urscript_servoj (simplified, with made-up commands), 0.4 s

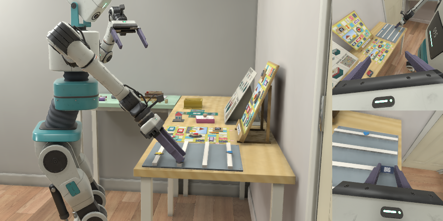R joints 28 105 -72 118 11 -27 98, 403 -549 833, 65 -22 -73, -32 -95 0, 49. L joints 66 65 -12 131 -58 88 2, 316 153 1198, 27 -71 -65, -94 -33 -2, 128. Torso joints 352. Base. Camera 110 -1852 1236, 18 97 -18, 98 -18 0
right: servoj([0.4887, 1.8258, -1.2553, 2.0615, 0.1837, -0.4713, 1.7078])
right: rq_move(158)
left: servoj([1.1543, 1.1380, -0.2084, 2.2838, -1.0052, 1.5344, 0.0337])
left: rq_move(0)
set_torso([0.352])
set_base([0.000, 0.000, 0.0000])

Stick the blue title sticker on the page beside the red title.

right: servoj([0.4784, 1.8321, -1.2053, 2.1216, 0.2445, -0.5300, 1.6653])
right: rq_move(187)
